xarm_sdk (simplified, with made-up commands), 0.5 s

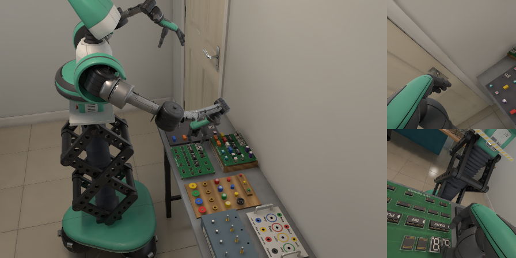R 438 -162 43, -5 -5 -100, -94 35 3, 22, tips 15 21 125, 15 71 125, 7 44 74, -10 40 66, -21 39 60. L 400 201 390, 0 0 -100, -100 0 0, 96, tips 15 12 123, 21 -106 124, 4 -106 125, -13 -107 122, -28 -104 102. Base. Camera 30 -1479 1119, 23 77 -59, 96 -27 2
right.set_servo_cartesian([437.9, -161.9, 42.7, 178.1, -3.8, -110.1])
right.set_gripper_position(191)
right.move_thumb(14.7, 21.1, 124.6)
right.move_index(15.3, 71.5, 124.9)
right.move_middle(6.5, 43.8, 74.4)
right.move_ring(-9.8, 40.0, 66.0)
right.move_little(-21.1, 39.3, 59.7)
left.set_servo_cartesian([399.6, 201.3, 390.4, 179.9, 0.0, -90.0])
left.set_gripper_position(850)
left.move_thumb(15.1, 12.0, 123.1)
left.move_index(21.1, -105.7, 124.2)
left.move_middle(4.0, -106.2, 125.3)
left.move_ring(-12.5, -106.9, 121.6)
left.move_little(-28.1, -104.4, 102.2)
base.move(0.0, 0.0, 0.0)

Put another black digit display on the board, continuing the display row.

right.set_servo_cartesian([473.6, -121.7, 47.7, 179.2, -3.3, -153.7])
right.set_gripper_position(184)
right.move_thumb(15.1, 21.5, 124.5)
right.move_index(15.3, 70.7, 124.9)
right.move_middle(6.5, 44.0, 74.5)
right.move_ring(-9.8, 39.9, 65.8)
right.move_little(-21.6, 39.3, 59.1)
left.set_servo_cartesian([399.7, 201.0, 390.1, 179.9, 0.0, -90.0])
base.move(0.0, -0.2, 0.0)
